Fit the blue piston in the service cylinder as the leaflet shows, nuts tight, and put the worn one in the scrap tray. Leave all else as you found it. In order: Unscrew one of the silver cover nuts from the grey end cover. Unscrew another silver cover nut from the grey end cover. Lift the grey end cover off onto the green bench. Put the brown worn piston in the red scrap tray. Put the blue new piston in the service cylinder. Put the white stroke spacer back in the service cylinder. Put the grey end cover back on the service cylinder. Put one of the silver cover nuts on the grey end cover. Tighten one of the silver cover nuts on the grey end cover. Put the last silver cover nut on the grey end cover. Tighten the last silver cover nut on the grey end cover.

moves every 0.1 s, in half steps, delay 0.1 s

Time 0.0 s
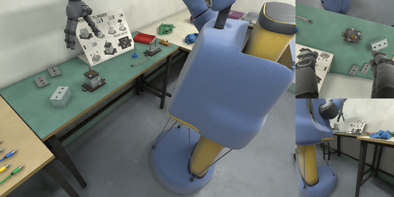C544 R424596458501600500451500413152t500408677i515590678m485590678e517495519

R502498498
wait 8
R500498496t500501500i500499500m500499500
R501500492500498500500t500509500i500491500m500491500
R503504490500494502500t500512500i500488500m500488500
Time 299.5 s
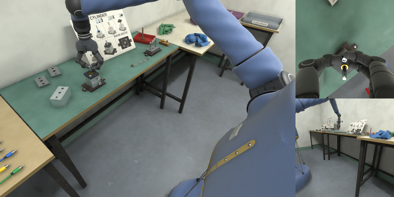C544 R428636449500600500599500512009t500481659i515507657m485519661e538528448

R495496492500402500500m500499499
R495494492500402500500t500503500i500501502m500499500
R497496494502400500500t500506500i500496501m500495500
R497498492502402502500m500495500
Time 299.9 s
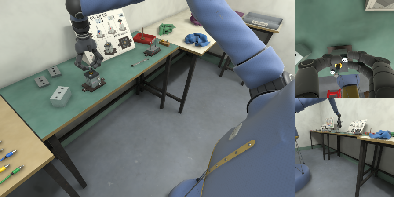C544 R426635449501600500566500575013t500481659i515516660m485518660e536522442

R499498494500428500500t500505500i500495500m500495500
R500498498500470500500t500499500i500495500m500499500
R500498498i500495500
Rt500503497i500499499m500496498
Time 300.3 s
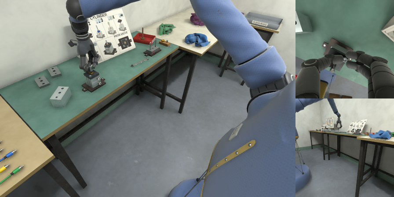C544 R426636448501600500520500598005t500485660i515511660m485515661e536517437

Rt500508495i500496497m500493496
R502496498500526500500t500509495m500492496e496524519
R504496502500566500500t500507497i500498499m500494497
R505498506500592500500t500506497m500492496
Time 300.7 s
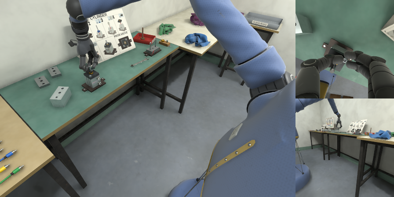C544 R426636448500600500528500596002t500486659i515506658m485515661e536519438

R506498503500598500500t500507496i500499500m500491496
R508498501500598500500t500508495i500498499m500490495
R508500499500598500500t500509494i500497498
R508500499500596500500t500511493i500497498m500489494
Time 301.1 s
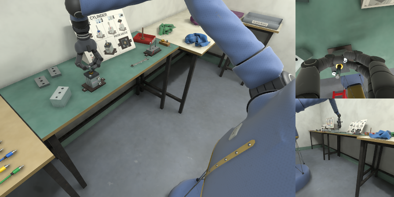C544 R427636449500600500585500553001t500486659i515505658m485514661e537526446

R510500497500596500500t500512493i500497498m500488494e498532520
R510500495500596500500e498530518
R510500495498596500500t500511493m500489494e496534521
R507500493498574500500t500505497i500501500m500494497e495524513
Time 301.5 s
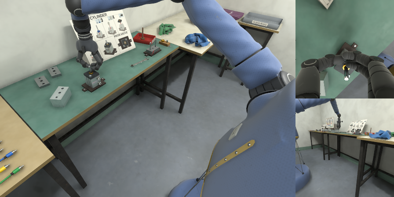C544 R428635449500600500598500482000t500487659i515502656m485514661e538532451

R505500493500534498500t500500499m500499500e494506497
R502498496500484498500t500498500i500502501m500502500e492484481
R498498496502434500500t500497500i500503501m500504500
R496494496502408500500t500496500i500505500m500505500e491472469
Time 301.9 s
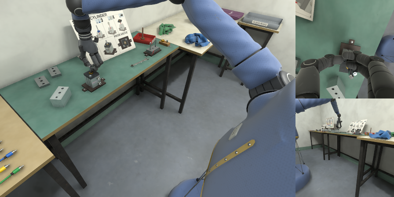C544 R429636449500600500590500456001t500485659i515503656m485514661e538532451

R496496498500400500500t500496500i500510502
R494496499500400500500i500510502m500501499
R494498497502402500500t500499499i500508503
R495494494502400502500i500505502m500499499
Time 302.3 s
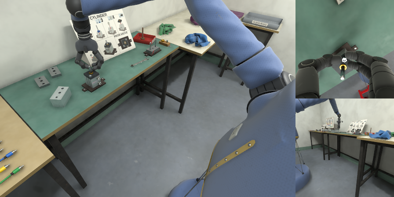C544 R427636449501600500596499527011t500481659i515511657m485518661e537525445

R497494492500402502500t500503500i500502502m500499500
R497496494500400500500t500506500i500496501m500495500e492474465
R497498494500402500500i500496501
R497498492500428500500t500505500i500495500m500495500
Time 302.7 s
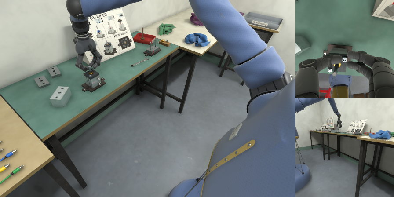C544 R426636449500600500551500586010t500483659i515515660m485516660e536518438

R500498496500470502500t500499500i500495500m500499500
R500498498500494502500i500495500
Rt500502498i500499499m500496498
Rt500508496i500497497m500493497
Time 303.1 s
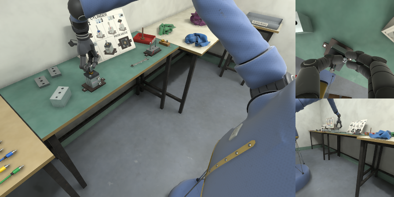C544 R426636448500600500520500598005t500485659i515509660m485514661e536515435

hold
R504498498500530500500t500506497i500498499m500494497e494522517
R504498502500570500500
R506500503500592500500t500506496m500492495
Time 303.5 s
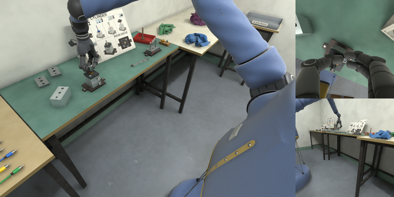C544 R426636448500600500529500596002t500486659i515506658m485515661e536516436

R506500503500598500500t500507495i500498499m500491495
R508498501500598500500t500508495m500490495
R508498501500596500500t500509494i500497498m500490495
R508498499498598500500t500511493i500497498m500489494
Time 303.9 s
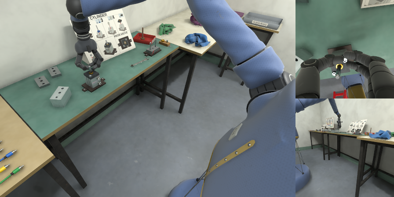C544 R427636449500600500585500552001t500486659i515505657m485514661e537523444

R510498497498598500500i500497498
R510498495500598498500
R510500495500594498500i500498500
R507498493500568500500t500505497i500499500m500495498e495518509
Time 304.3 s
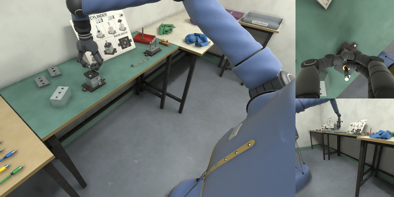C544 R428636449500600500598500479000t500486659i515502655m485514661e538531450

R506498495500532500500t500499500i500501500m500501500e495500494
R502498496500480500500t500498500i500503500m500502500
R498496498500430500500t500497500i500505501m500504500
R496496498502404500500t500496500i500505501m500505500
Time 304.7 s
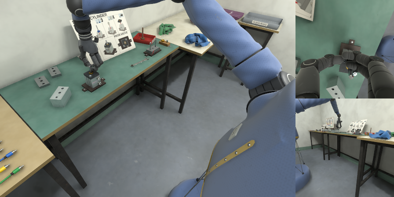C544 R429636449500600500590500456001t500485659i515502655m485514661e539531451

R494496497502400500500i500508501m500503500e488472467
R494496497500400500500i500509502m500501500
R496496496500402500500i500508503m500499500
R496496496502402500500i500506503
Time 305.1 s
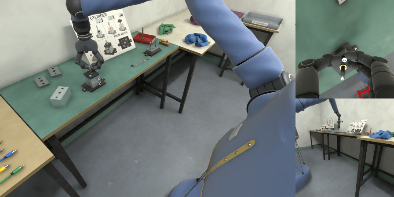C544 R427636449500600500596500529011t500481659i515511657m485518661e537524445

R495496492502400500500t500504499i500501502m500498499
R497496492500402502500t500507499i500497501m500494499
R499498492500404502500t500506500
R500496496500432500500t500504500i500495500m500495500
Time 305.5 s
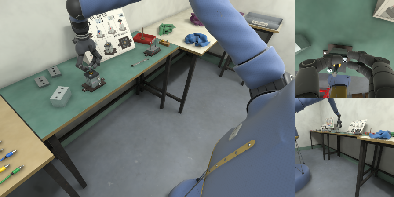C544 R426636448500600500549500587009t500484658i515514660m485516660e536518438

R500496496500472500500t500499500i500495500m500499500
Ri500495500m500500499
Rt500503498i500499499m500497498
R500498498t500507496i500498498m500494497
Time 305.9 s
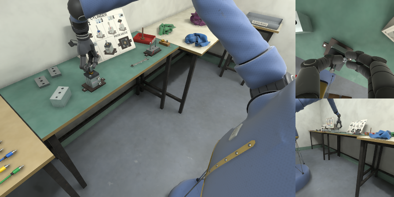C544 R426636448500600500520500598004t500485659i515509660m485514661e536515435

R502498498500530500500
R502498502500570500500t500508496m500493497
R502498504500592500500t500508495i500497498m500492496
R505498506500598500500t500509494i500497498m500490495
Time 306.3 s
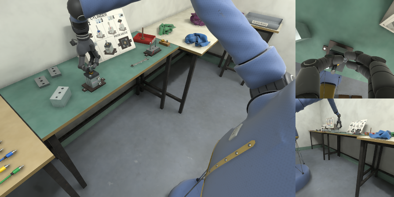C544 R426636448500600500544500590002t500486659i515507658m485514661e536518438

R506498503500598500500t500510494i500496498
R508498503500600500500t500511493i500497498m500488494
R508498501500598500500
R510498501500598500500t500512492i500497499m500487493
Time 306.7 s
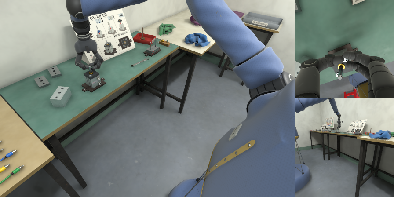C544 R427636449500600500594500535000t500486659i515504656m485514661e537525445

R510500499500598500500m500487494
R510500497500596498500t500512493m500488494
R510500497500572498500t500505497i500501500m500495498e495520509
R508500497500532500500t500501500m500499500e496502498
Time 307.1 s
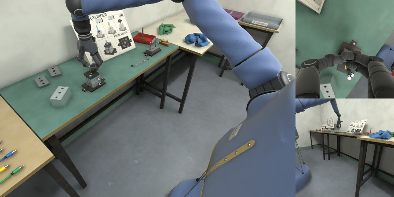C544 R428636449500600500593500462000t500486659i515501655m485514661e538532451

R504498498500480500500t500499500i500503500m500502500e495492489
R502498500500432498500t500497500i500504500m500503500
R498496498500406500500t500497499i500505500m500505500
R494496497500400500500t500496499i500508501m500504500
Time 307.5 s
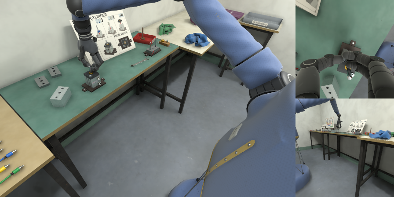C544 R428636449500600500596500472003t500484660i515504655m485515661e538529449

R494496497502400500500t500498499i500509503m500501499
R494496497502402500500i500508504e490472467
R496494496500402500500i500506504
R497496492500402500500t500503500i500501502m500498500
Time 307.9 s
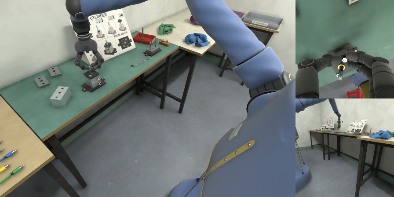C544 R427636449501600500588499547012t500481659i515513658m485518660e537523443

R497498492500402502500t500506500i500496501m500495500
R497498492502402502500
R500496496502432502500t500505500i500495500m500495500
R502496496500474500500t500499500i500495500m500499500
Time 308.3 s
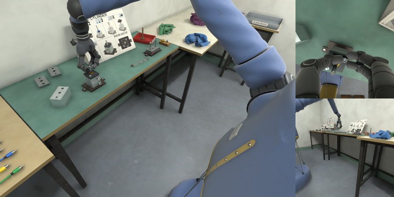C544 R426636448500600500531500595005t500486659i515512660m485514660e536516435

Rt500500499i500500499m500498499
Rt500505496i500497498m500495497
Rt500510494i500495496m500492495
R502498498500530500500t500512493i500493496m500490495
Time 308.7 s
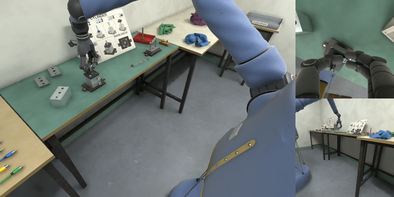C544 R426636448500600500520500598004t500485659i515509659m485514661e536515434

R502498502500572500500m500490494e498538534
R504498504500592502500t500512493i500496499m500487494
R506498503500598500500
R508498503500598500500i500498500
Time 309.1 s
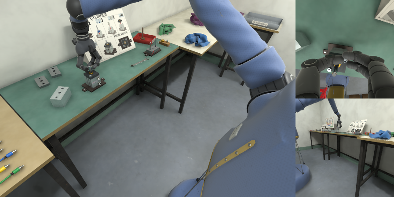C544 R426636448500600500560500580000t500487659i515502655m485515661e537520440

R508500501500596500500m500486493
R510500499498596500500
R510500497498598500500e497536525
R510500497500598498500e494532517
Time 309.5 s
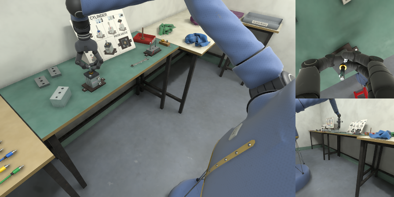C544 R427636449500600500598500517000t500487659i515501656m485514661e538527447

R510500495500596498500t500511493m500487493e494534519
R509500493500570500500t500505497m500494497e495522513
R508500495500530500500t500499500i500501500m500501500e496506500
R504500496500480498500t500498500i500502500m500502500e491494487
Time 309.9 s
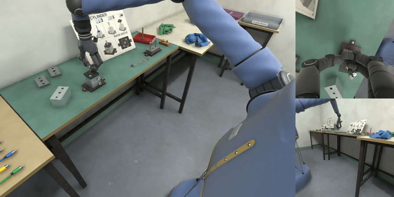C544 R428636449500600500588500453000t500487659i515501656m485514661e538531451

R498498496500432498500t500497500i500504500m500504500
R494496497502406500500t500497499i500505500m500505500
R494494499502400500500t500496499i500510502m500504500
R496494496500400500500t500498499i500511503m500501499e493474469
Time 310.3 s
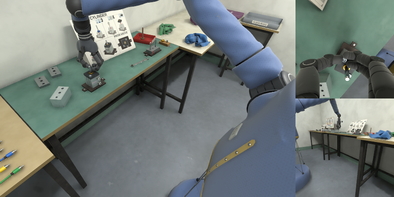C544 R428636449500600500600500491005t500483659i515505656m485517661e538527448

R495496494500402500500i500509503m500499499
R496496496500400502500
R495498494500400502500t500503500i500500502m500498499
R497496494502402500500t500506500i500497501m500494499
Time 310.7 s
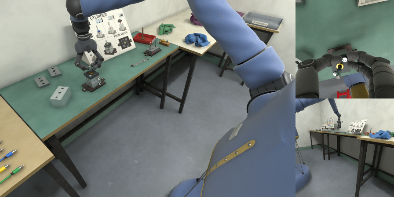C544 R427636449500600500578500563013t500481658i515515659m485518661e537521441

R497498492502404500500i500496501m500495500
R499498492500432500500t500505500i500495500m500495500
R502498496500474502500t500499500i500495500m500501500
R502498498500496502500i500495500
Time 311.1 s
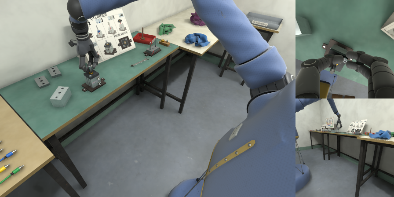C544 R426636448501600500522500597005t500486659i515512660m485515661e535515434

Rt500503498i500499499m500496498
Rt500508496i500496497m500492497
R500496498500512500500t500512493i500494495m500489495
R502496500500550500500t500510494i500495497m500490495
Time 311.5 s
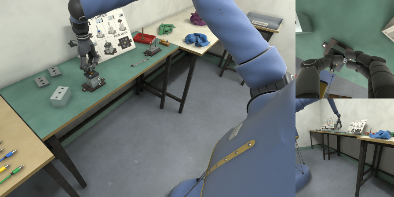C544 R426636448500600500520500598002t500486659i515508659m485514660e536515434

R504496504500584500500t500511493i500496498m500488494
R504498504498598500500i500497499m500487493
R506498503498598500500t500512492
R508498501500596500500m500486493
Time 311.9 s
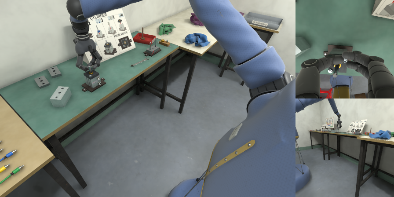C544 R426636449500600500568500573000t500487659i515502656m485515661e537520440

R510498499500596500500
R510500497500598500500
R510500497500596498500
R510500495500596498500
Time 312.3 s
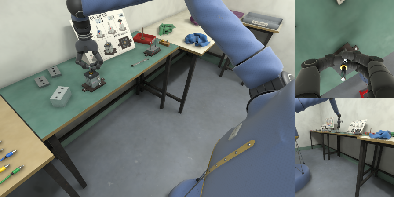C544 R427636449499600500600501508000t500487659i515501656m485514661e538527448

R509500493500584500500t500508495m500491496
R507500493500550500500t500502499m500498499
R503498494500508498500t500499500i500501500m500501500e493498491
R500498496500454498500t500498500i500503500m500503500e491478475
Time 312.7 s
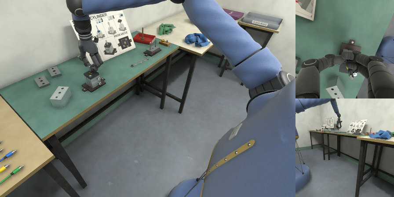C544 R428636449500600500587500451000t500486659i515501656m485514661e538532452

R498496496500414500500t500496499i500505500m500505500
R496496498500400500500t500495499i500508501m500506500
R494496499502400500500i500511503m500502499
R494498497502402500500t500499500i500510503m500500499e490474465
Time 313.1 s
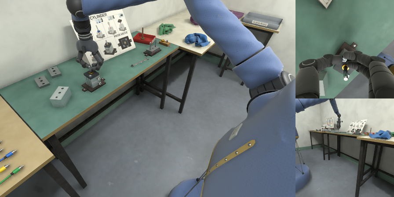C544 R428636449500600500600500501007t500482659i515506656m485518661e538526447

R495496494500402500500i500507503m500498499
R495494492500400500500i500504502
R495494494500400502500t500507500i500497502m500495500
R497498494500404502500t500506500i500496501m500495500
